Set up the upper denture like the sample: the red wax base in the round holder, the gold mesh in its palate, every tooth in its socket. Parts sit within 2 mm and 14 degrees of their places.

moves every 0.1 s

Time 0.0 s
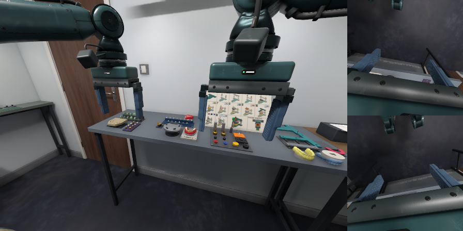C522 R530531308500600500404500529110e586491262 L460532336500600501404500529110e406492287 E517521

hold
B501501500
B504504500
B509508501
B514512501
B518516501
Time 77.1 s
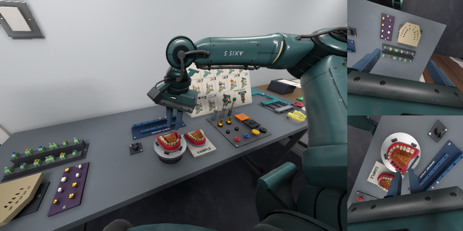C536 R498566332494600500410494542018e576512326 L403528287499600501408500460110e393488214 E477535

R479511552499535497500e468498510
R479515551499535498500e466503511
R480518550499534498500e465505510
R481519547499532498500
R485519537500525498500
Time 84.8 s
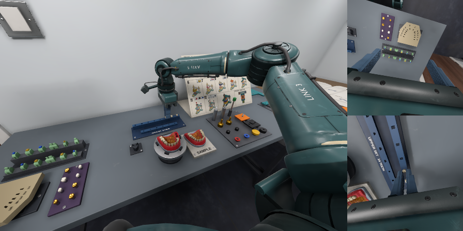C536 R492582366500600500463500593007e558518333 L403528287499600501408500460110e393488214 E477535

R503477485500486500500
R507477470500473500500
R510478458500462500500e524489490
R512481452500456500500e525491490
R513484449499454500500e524494491
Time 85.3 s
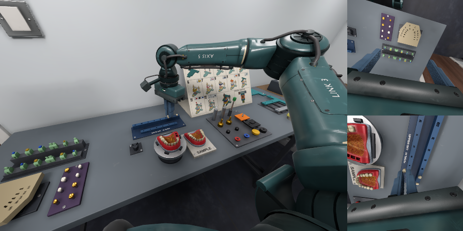C536 R496570350500600501422500563007e568513329 L403528287499600501408500460110e393488214 E477535

R513485448499453500500e522497492
R512490450500454500500e518499493
R511495454500458500500e514501495
R508502467499470499500e509503498
R505508480499482499500e504504500
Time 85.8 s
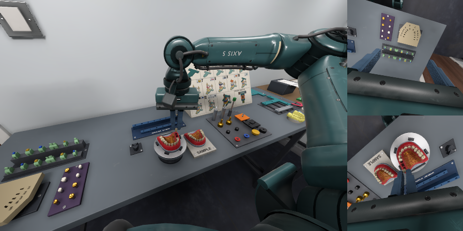C536 R502566327500600501400500494007e576513326 L403528287499600501408500460110e393488214 E477535

R502509491499492500500
hold
R500502500
hold
hold
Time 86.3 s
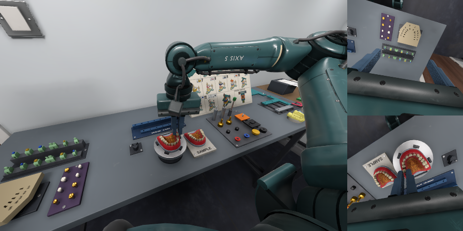C536 R502569324500600500401500487007e577514326 L403528287499600501408500460110e393488214 E477535

hold
R500503500
R500505500
R500506500
R500505500
R500504500
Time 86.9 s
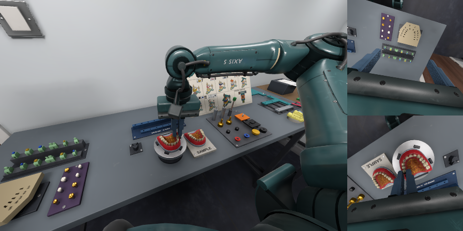C536 R502571324500600500401500487007e577515327 L403528287499600501408500460110e393488214 E477535

R500503499
hold
R500501500
hold
hold
R500501500500500500508
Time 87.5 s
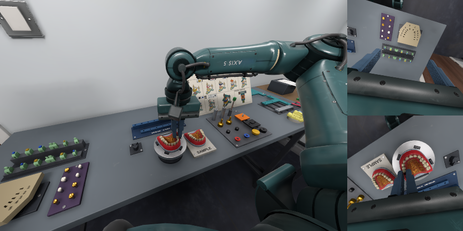C536 R502571324500600500401500487008e577515327 L403528287499600501408500460110e393488214 E477535

hold
hold
hold
R499494501500501500500
R499484503500502500500
R499482513500511500505
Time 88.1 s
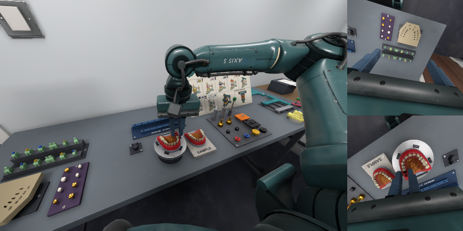C536 R502569325500600500401500489015e577514327 L403528287499600501408500460110e393488214 E477535

R498490531500527499500e496494499
R496500546500539500500e492497502
R496508552500543500500e491500504
R496513553500545500500
R496514553500545500500
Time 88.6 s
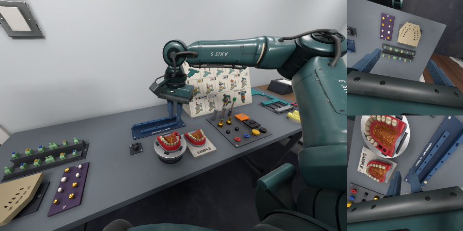C536 R500569347500600499414500551020e572514328 L403528287499600501408500460110e393488214 E477535

R496515552501544500500
R496516549501542500500
R496517539501533500500
R497518523500520500500e488506505
R499515509500509500500e495503502
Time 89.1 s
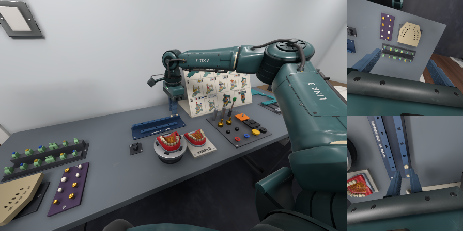C536 R499577368500600499461501592020e564517332 L403528287499600501408500460110e393488214 E477535

R500509502
R500504500
hold
hold
hold
R500503500
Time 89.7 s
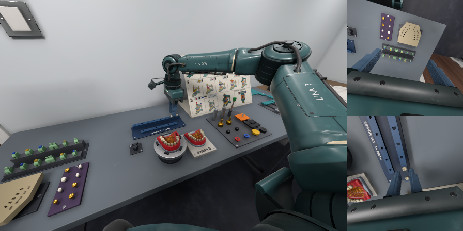C536 R499580368500600500463500593020e563518332 L403528287499600501408500460110e393488214 E477535

R500507500
R500509500
R500507500500500500488
hold
hold
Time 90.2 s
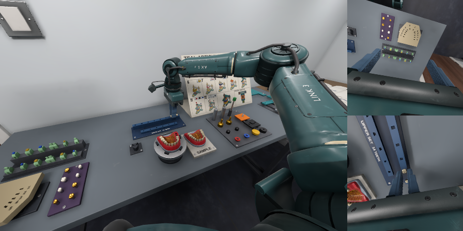C536 R499583368500600500463500593010e563519333 L403528287499600501408500460110e393488214 E477535

hold
R500499500
R500491500
R500482498500497500500
R501477484501485500500
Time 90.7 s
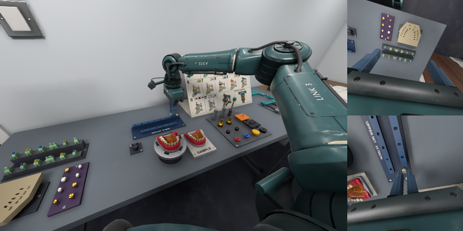C536 R499579368500600500461500592010e563518332 L403528287499600501408500460110e393488214 E477535

R502478469501471500500
R504480457500460500500
R504483452499454500500e518492491
R504485449500452500500
R504485449500452500500
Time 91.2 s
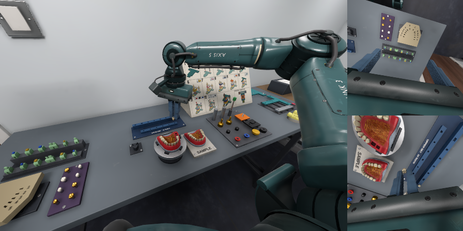C536 R500569347499600501411499546010e573514328 L403528287499600501408500460110e393488214 E477535

R504489450500453499500
R504494454499457499500e508497496
R503501466499468500500
R502507480499481500500
R500508492499492500500
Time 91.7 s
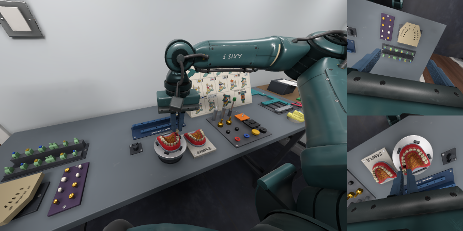C536 R502568327500600500402500481010e577514326 L403528287499600501408500460110e393488214 E477535

R499505498
hold
hold
hold
R501503500
R501506499
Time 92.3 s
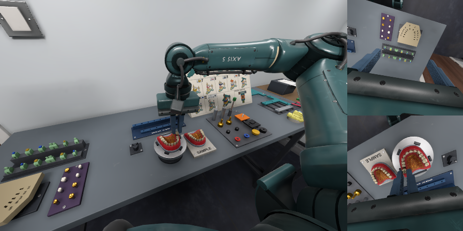C536 R502569326500600500402500481010e577515327 L403528287499600501408500460110e393488214 E477535

R500506500
R500505500
R500504500
R500503500
hold
